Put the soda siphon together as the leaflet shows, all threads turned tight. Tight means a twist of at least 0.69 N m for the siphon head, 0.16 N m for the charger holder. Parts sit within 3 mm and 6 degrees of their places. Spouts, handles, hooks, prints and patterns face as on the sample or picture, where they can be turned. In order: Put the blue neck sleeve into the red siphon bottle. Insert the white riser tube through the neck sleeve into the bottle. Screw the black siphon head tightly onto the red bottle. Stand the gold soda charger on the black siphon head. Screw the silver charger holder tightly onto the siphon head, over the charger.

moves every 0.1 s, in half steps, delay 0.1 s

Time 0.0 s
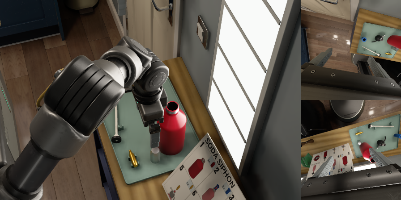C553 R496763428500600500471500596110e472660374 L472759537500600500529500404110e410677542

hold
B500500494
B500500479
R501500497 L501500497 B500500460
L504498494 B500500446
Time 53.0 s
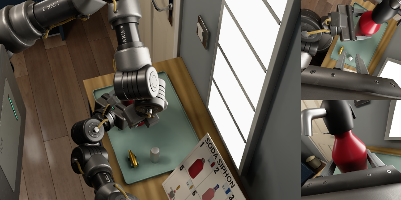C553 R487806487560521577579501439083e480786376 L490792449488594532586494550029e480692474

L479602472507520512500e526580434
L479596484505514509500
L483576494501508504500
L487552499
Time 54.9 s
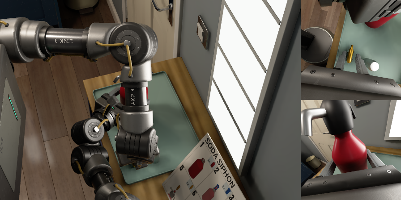C553 R487806487560521577579500439083e480786376 L484827443485591540594500535029e488720457

L500506500e503512507
L500502500500500500484e501504504
L500498500e500502500
hold
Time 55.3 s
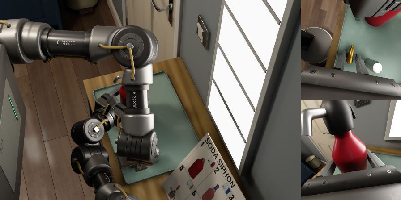C553 R487806487560521577579500439083e480786376 L484829443486591540594500534029e489723458

hold
hold
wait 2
L502492499
L502482499497500499500
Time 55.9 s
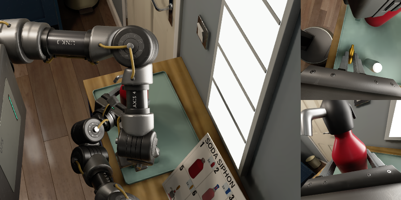C553 R487806486560521577579500439083e480786376 L484829443485591540594500534015e489723458

L506462498485500495500
L509442496474500493500
L517416494459500488500
L521398492447502484500
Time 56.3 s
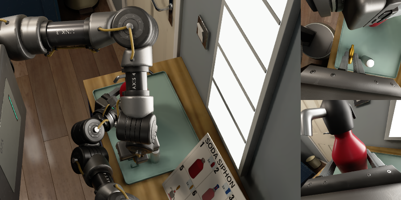C553 R487806486560521577579501439083e480786376 L486820442489595528594501534015e488716466

L521386494437502481500
L520384501435502480500e434446692
L518380508432500479500e413468700
L515382518432500479500e397498695
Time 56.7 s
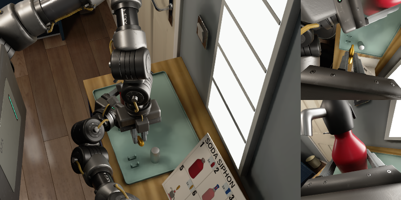C553 R487806486560521577579500439083e480786376 L490797441503599486595502532015e480702500

L510386531432502479500
L504394545434502478500
L498406563433502476500
L491418578434502478500
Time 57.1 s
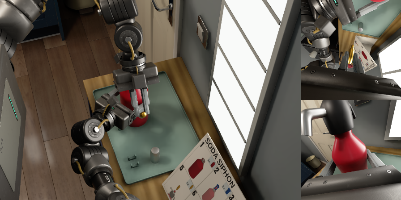C553 R487806486560521577579500439083e480786376 L492774448517580443595501530015e457706539

L484434592439500480500
L480448600449500483500
L478462605463500486500
L479472602476502492500
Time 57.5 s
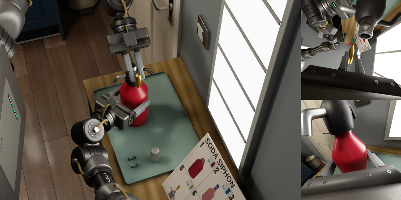C553 R487806486560521577579500439083e480786376 L489762467526549417595500530015e423725563

L481482584489502498500
L486492563
L493498537
L496500519
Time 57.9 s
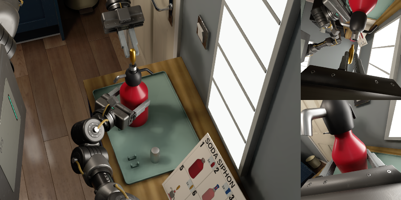C553 R487806486560521577579500439083e480786376 L485758483527542413596500529015e405731567

L500500504500500500500
hold
hold
hold
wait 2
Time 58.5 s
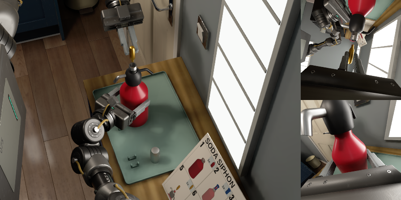C553 R487806486560521577579500439083e480786376 L485758485527542413596500529015e403732567

hold
L500500500
hold
L500502500
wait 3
L500502500
L499504498
L499510498
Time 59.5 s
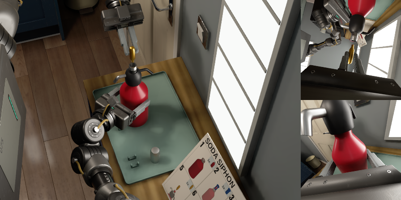C553 R487806486560521577579500439083e480786376 L485759485527542413596500529015e403732567

L499514498
L499520498
L499524498
L500528500
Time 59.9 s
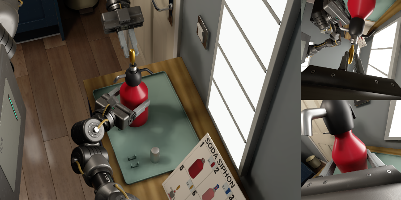C553 R487806486560521577579500439083e480786376 L485761484526542413596500529015e403732567

L500526500
L500520500
L500512500
L500506500
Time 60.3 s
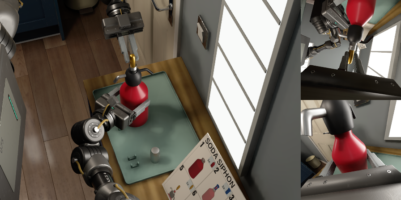C553 R487806486560521577579500439083e480786376 L485766484527542413596500529015e404733567

L500502500500500500513
hold
hold
hold
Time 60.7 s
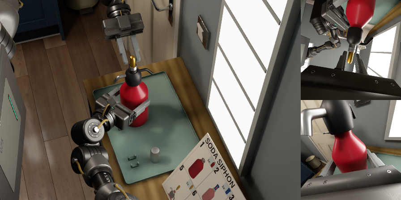C553 R487806486560521577579500439083e480786376 L485767484527542413596500529028e404733567

hold
hold
L501490497501498504500
L502476495505496509500
